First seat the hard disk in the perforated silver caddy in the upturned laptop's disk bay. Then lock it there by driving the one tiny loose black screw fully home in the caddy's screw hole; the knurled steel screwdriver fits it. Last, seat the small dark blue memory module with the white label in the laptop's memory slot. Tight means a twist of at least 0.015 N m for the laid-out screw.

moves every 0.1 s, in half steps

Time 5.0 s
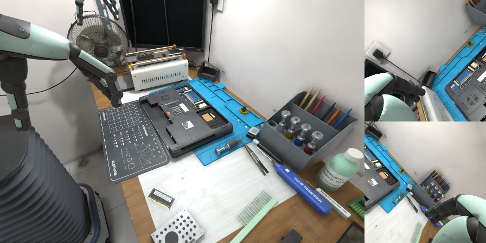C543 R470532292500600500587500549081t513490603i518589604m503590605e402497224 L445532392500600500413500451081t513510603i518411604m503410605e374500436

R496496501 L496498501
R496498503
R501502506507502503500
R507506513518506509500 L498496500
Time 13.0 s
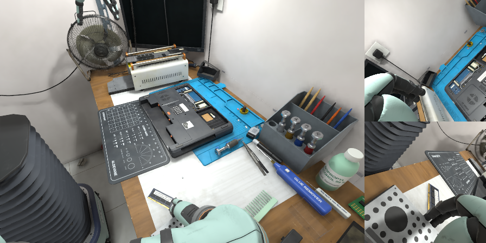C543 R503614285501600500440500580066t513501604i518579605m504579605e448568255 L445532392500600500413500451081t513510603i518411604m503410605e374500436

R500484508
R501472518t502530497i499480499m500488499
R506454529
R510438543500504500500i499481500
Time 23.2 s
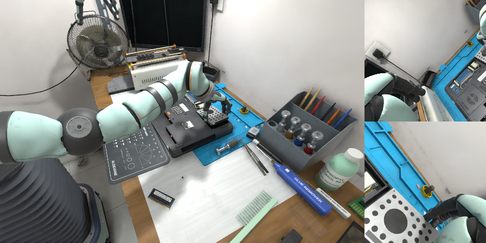C543 R530603368506599491588499547065t513502605i517579605m503579605e453559309 L445532392500600500413500451081t513510603i518411604m503410605e374499436

hold
hold
hold
R492498502
R493502503
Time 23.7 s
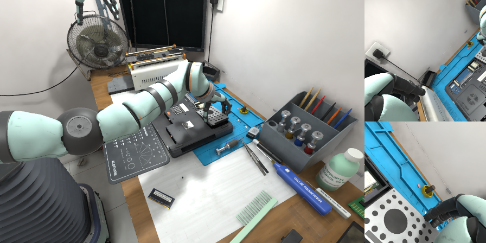C543 R530604368506599491588499547065t513502605i517579605m503579605e453560310 L445532392500600500413500451081t513510603i518411604m503410605e374499436

R492502502
R494502501
hold
hold
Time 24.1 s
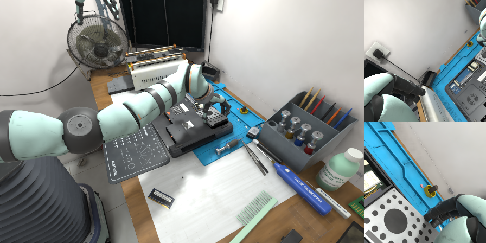C543 R530605369506599491588499547065t513502605i517579605m503579605e453560311 L445532392500600500413500451081t513510603i518411604m503410605e374499436

hold
Rt501516500i500490501m500494500
Rt499500500i500499500m500499500
Rt500499500i500501500m500501500
Rt500499500i500502500m500502500
Rt500499500i500502500m500502500
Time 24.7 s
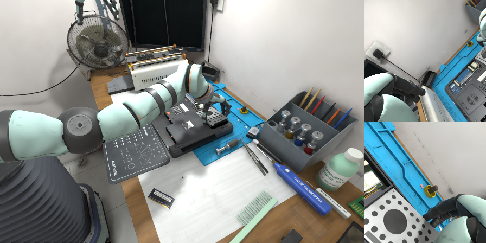C543 R530605369506599491588499547069t513499604i517581605m503581605e453560311 L445532392500600500413500451081t513510603i518411604m503410605e374499436

Rt500498500i500503500m500503500
Rt500493499i500506499m500506500
Rt500494500i500504500
hold
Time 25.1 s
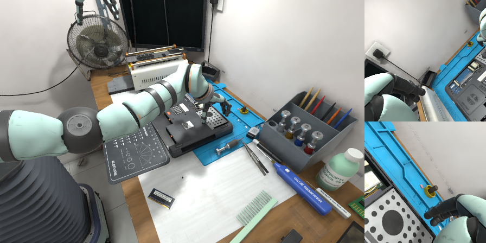C543 R530605369506599491588499547080t513494604i517586605m503586605e453560311 L445532392500600500413500451081t513510603i518411604m503410605e374499436

hold
Rm501500500
hold
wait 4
R494494499502500502500t500507500i500496500m500494500
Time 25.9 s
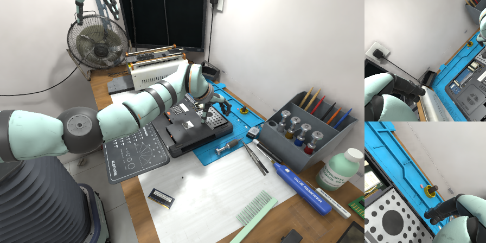C543 R530605369505599491588499547081t513493604i517586605m504587605e453560311 L445532392500600500413500451081t513510603i518411604m503410605e374499436

R494494499505500503500t500512500i500490500m500489500
R494494499505500503500t500512500i500489500m500488500
R494496501504500501500t500509500i500490500m500489500
R494496501504500501500t500505500i500496500m500495500
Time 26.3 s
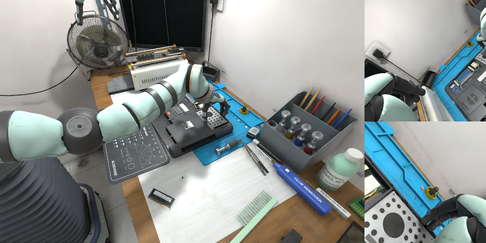C543 R530605370504600495588499547055t513506605i517573606m504573605e453560310 L445532392500600500413500451081t513510603i518411604m503410605e374499436

R494496501505500503500i500496500m500496500
R494496501505500503500t500507500m500499500
R492496502505500503500t500501500i500499500m500499500
R492496502505500503500t500505500i500497500m500498500
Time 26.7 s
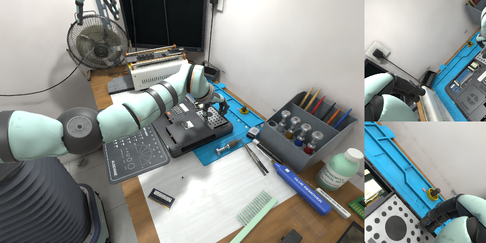C543 R529605370501600498588500547048t513510605i517571606m504571605e453560310 L445532392500600500413500451081t513510603i518411604m503410605e374499436

R494496501504500501500t500498500i501500500m500499500
R496500501
R496506499502500502500i500501500
R495506497
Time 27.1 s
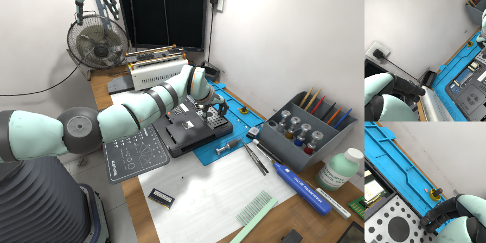C543 R529606371500600500588500547049t513509605i518570606m504570605e453560311 L445532392500600500413500451081t513510603i518411604m503410605e374499436

R495502495
R497502494t500499500
R497504494
R497506494
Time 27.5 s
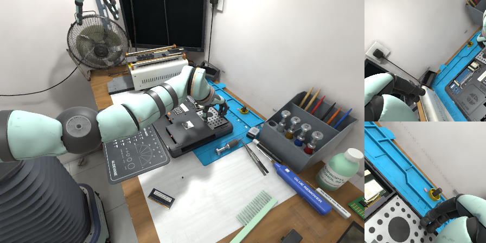C543 R529606371500600501588500547049t513509605i518571606m504570605e453560311 L445532392500600500413500451081t513510603i518411604m503410605e374499436

R497508494
Rt500498500m500501501
hold
hold
R497502494i500500499m499501500
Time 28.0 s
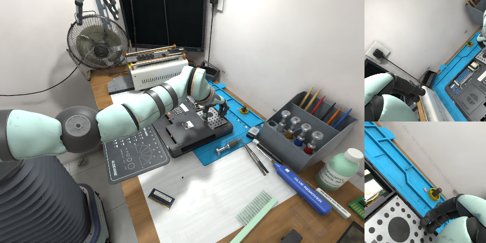C543 R529606370500600501588500547049t513509604i518570606m504570605e453560311 L445532392500600500413500451081t513510603i518411604m503410605e374500436

R495494495
R494482491
R493468485
R487462474i500500501m501500500
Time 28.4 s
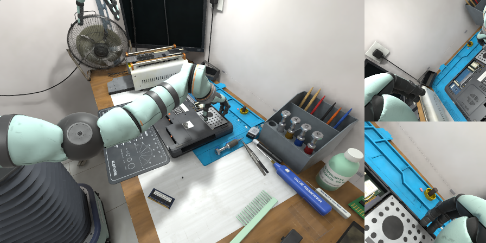C543 R529602368500600500588500547051t513507604i518570605m503571605e453561308 L445532392500600500413500451081t513510603i518411604m503410605e374499436

R483464463t500501500
R481470455t500501500
R481474457
R485480466
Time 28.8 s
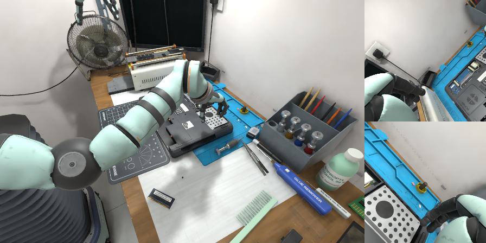C543 R526596359500600500588499547050t513508605i518570606m504571605e455565296 L445532392500600500413500451081t513510603i518411604m503410605e374499436

R490486478
R494490489
hold
hold
hold
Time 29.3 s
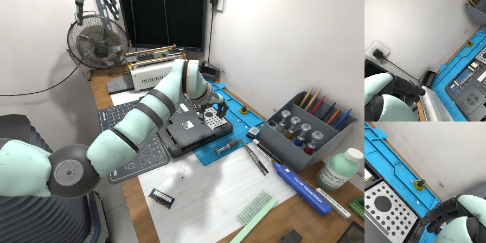C543 R525595357500600500588500547050t513508605i518570606m504571605e455566292 L445532392500600500413500451081t513510603i518411604m503410605e374499436

hold
hold
R498498500
R500498502
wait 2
R496496499
hold
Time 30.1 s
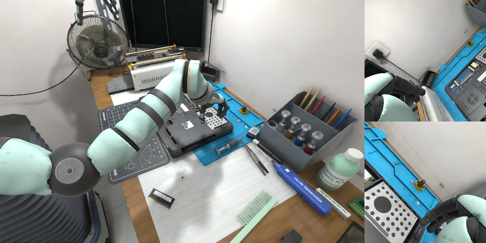C543 R525596358500600500588500547050t513508605i518570606m504571605e455566293 L445532392500600500413500451081t513510603i518411604m503410605e374499436

Rt500498500i500503500m500495499
Rt500493501i498509501m500482491
Rt500486500i496512500m500471476
Rt500484499i496515498m501472464
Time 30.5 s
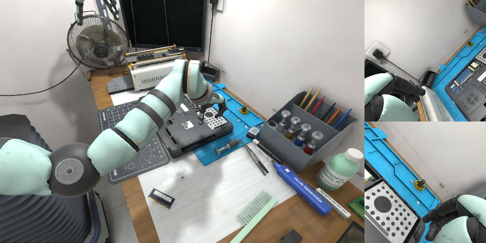C543 R525596358500600500588500547053t513498605i516581606m505547589e455566293 L445532392500600500413500451081t513510603i518411604m503410605e374499436

Ri498510498m500485470
Rm501494481
Ri498502499
Rm500499496
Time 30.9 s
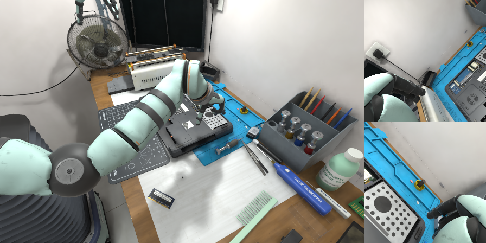C543 R525596358500600500588500547060t513490603i513589604m505537564e455566293 L445532392500600500413500451081t513510603i518411604m503410605e374499436

Rt500499500
hold
R493496493t500508501i500491500
R486496480t500512496i500485492
R476498460t500513494i500484489e499512453
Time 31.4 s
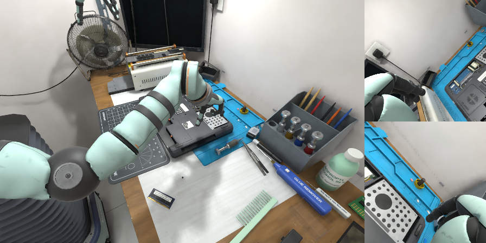C543 R524596356500600500588500547051t512494604i512579603m505537563e455567290 L445532392500600500413500451081t513510603i518411604m503410605e374499436

R463500436i501489488
R454500419500500500500t501503494i501490493
R448500410t496496492i501490497
R448502408i501490500
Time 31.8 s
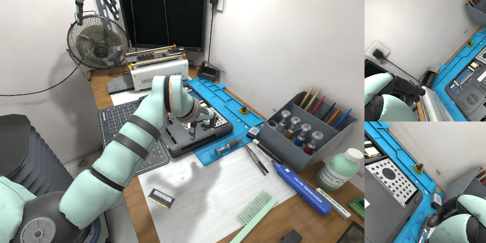C543 R515596339501600500588499547029t514509604i513564591m505537563e451572270 L445532392500600500413500451081t513510603i518411604m503410605e374499436

R448504412t499499488i501489500
R454512419t500506492i501495500
R460526432t500511495i500495500
R469538447t500510497i500497500
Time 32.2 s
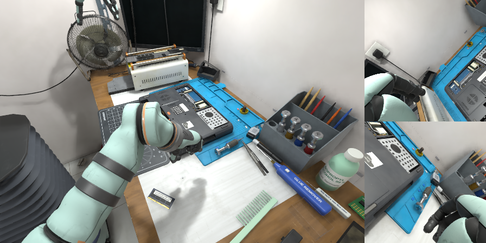C543 R505600322501600501588499547021t513512592i515556592m505537562e443573251 L445532392500600500413500451081t513510603i518411604m503410605e374500436

R478548461t501510499
R483546473t501510500
R486532482t500501499i500496498
R492518491t500498500i500499500
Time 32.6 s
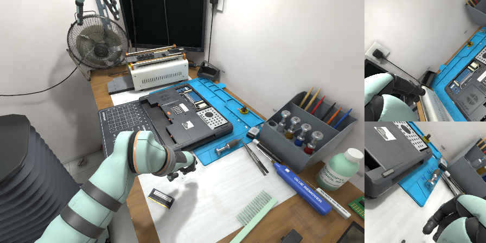C543 R501610315500600500588499547010t514523591i515553592m505537562e437577244 L445532392500600500413500451081t513510603i518411604m503410605e374500436

R495506497t500501500
hold
Rt501504500i500501500
R498496500t501503499i501497499
